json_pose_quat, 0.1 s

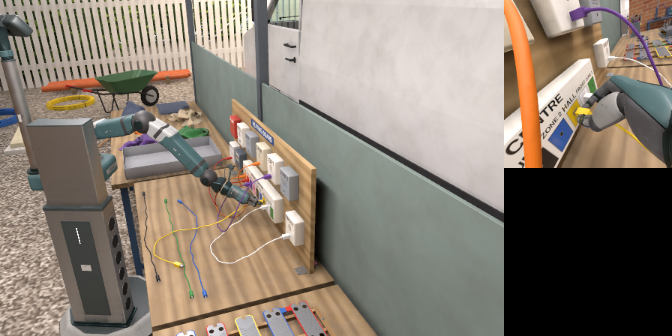R -78 -796 125, 42 -71 -57, -87 -48 -5, 4, tips 15 33 124, 17 59 125, 7 45 62. Base. Camera -1618 -941 964, 91 10 -40, 9 -100 -4
{"arm": {"position": [-0.078, -0.796, 0.125], "rotation": [0.219, 0.757, -0.458, 0.411], "gripper": 0.004, "thumb": [0.015, 0.033, 0.124], "index": [0.017, 0.059, 0.125], "middle": [0.007, 0.045, 0.062]}, "base": [0.000, 0.000, 0.000]}

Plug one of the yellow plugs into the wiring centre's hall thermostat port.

{"arm": {"position": [-0.077, -0.796, 0.125], "rotation": [0.221, 0.757, -0.457, 0.411], "gripper": 0.000, "thumb": [0.016, 0.037, 0.123], "index": [0.017, 0.054, 0.124], "middle": [0.007, 0.045, 0.063]}}
